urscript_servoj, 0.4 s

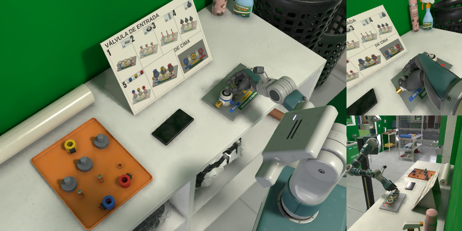R joints -42 31 52 113 51 -41 66, 339 -552 1005, 72 27 -64, 30 -95 -6, 12, tips 15 28 124, 15 66 125, 6 44 71, -10 41 63, -22 40 57. Torso joints 811. Base. Camera 147 392 2127, 23 -54 -81, -91 -41 1
servoj([-0.7403, 0.5354, 0.9105, 1.9719, 0.8839, -0.7167, 1.1509])
rq_move(222)
set_thumb([0.015, 0.028, 0.124])
set_index([0.015, 0.066, 0.125])
set_middle([0.006, 0.044, 0.071])
set_ring([-0.010, 0.041, 0.063])
set_little([-0.022, 0.040, 0.057])
set_torso([0.811])
set_base([0.000, 0.000, 0.0000])

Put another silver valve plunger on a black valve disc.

servoj([-0.7109, 0.5563, 0.9193, 2.1127, 0.7966, -0.8644, 1.2688])
rq_move(219)
set_thumb([0.015, 0.027, 0.124])
set_index([0.015, 0.067, 0.125])
set_middle([0.007, 0.044, 0.074])
set_ring([-0.010, 0.041, 0.066])
set_little([-0.021, 0.040, 0.059])
set_base([0.000, 0.000, -0.0001])
